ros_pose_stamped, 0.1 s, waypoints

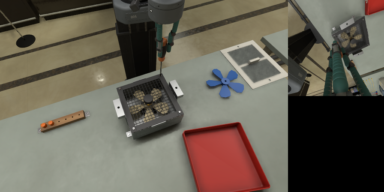R 371 55 253, 0 0 -100, 91 42 0, 31. Base. Camera 807 -64 687, -50 4 -86, 15 99 -4
pose: {position: {x: 0.3709, y: 0.0553, z: 0.2532}, orientation: {x: -0.537, y: -0.844, z: 0.000, w: 0.001}}
gripper: {position: 0.0308}
base: {forward: 0.0000, left: 0.0000, turn_left: 0.000}

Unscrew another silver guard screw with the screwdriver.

pose: {position: {x: 0.3704, y: 0.0558, z: 0.2539}, orientation: {x: -0.804, y: -0.594, z: 0.001, w: 0.001}}
gripper: {position: 0.0216}
base: {forward: 0.0001, left: 0.0003, turn_left: 0.000}
